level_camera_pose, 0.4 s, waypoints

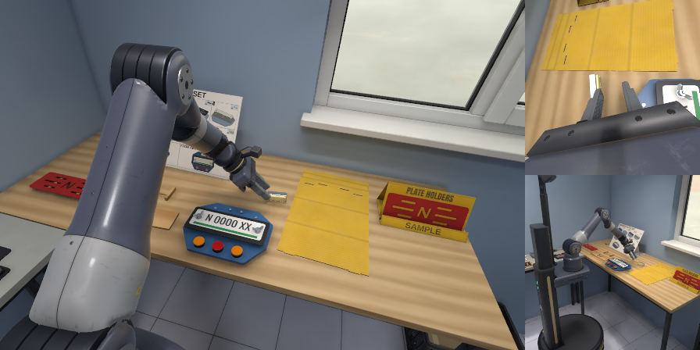R 38 540 638, 68 73 1, 2 0 -100, 37. Base. Camera 1426, 3 60 80, 100 -5 0
R509635410568573501502500400037 B500500500

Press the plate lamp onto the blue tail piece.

R515640422567574495492500400037
